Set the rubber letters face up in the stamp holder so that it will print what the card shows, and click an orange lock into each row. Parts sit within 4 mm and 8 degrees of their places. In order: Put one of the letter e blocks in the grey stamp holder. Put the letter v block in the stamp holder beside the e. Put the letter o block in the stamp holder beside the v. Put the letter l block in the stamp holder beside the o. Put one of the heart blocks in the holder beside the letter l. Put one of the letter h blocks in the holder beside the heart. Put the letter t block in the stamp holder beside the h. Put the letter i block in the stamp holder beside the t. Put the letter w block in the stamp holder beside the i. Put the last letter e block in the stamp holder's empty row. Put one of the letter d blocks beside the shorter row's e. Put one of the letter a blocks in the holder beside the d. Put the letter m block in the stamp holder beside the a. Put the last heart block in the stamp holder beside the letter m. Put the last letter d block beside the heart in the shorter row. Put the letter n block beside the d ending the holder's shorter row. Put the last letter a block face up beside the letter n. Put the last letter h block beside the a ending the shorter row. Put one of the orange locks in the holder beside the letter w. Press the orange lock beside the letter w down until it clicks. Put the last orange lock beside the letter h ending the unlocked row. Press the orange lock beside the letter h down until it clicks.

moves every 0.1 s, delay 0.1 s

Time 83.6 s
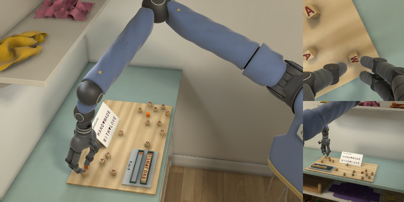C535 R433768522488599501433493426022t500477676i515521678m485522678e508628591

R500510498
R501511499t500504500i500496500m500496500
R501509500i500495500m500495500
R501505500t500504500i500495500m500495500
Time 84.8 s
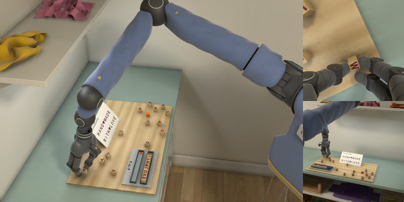C535 R434771522488599501437493422008t500484675i515516678m485512676e508629591

R518466507499469500500
R521475510500459500500m500499500
R523489510500454500500
R524497509500452499500
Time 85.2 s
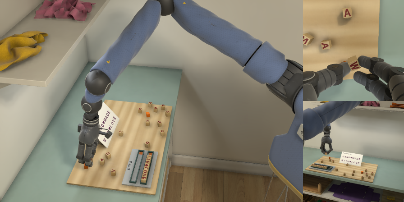C535 R442761525490599493490492401007t500484675i515516678m485511676e516622602

R524499510500452499500
R524498509499452499500e510496512
R524498509499451499500e508495508
R524498510500451499500e505491501
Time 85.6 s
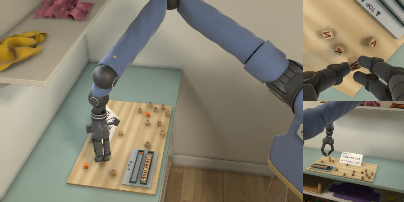C535 R452761529498599487558490419007t500484675i515516678m485510676e522619608

R524499509500452499500
R524499508500451499500
R525499509500450499500
R526498509500449499500
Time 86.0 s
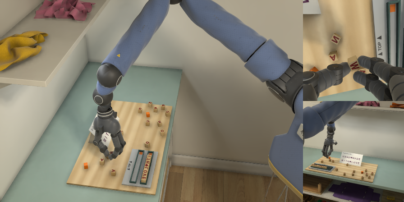C535 R463761534509599489597489480007t500484675i515516678m485510676e524612604

R526498509501449500500
R525498509501449500500
R526499509501449499500
R526499509500449499500
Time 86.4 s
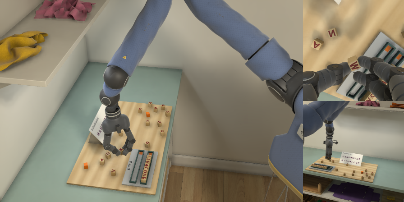C535 R474761538514599499584488553007t500484675i515516678m485510676e525600594

R526498509500449499500
R526498508501451500500
R526498508501453500500
R525498508500453500500e505495502
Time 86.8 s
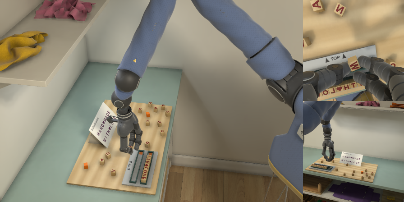C535 R485761542511599510525488596007t500484675i515516678m485510676e527590584

R526498509500452500500e506511527
R526499510500452500500e508508525
R526499510501451501500e510496511
R526498508501452501500e511497514
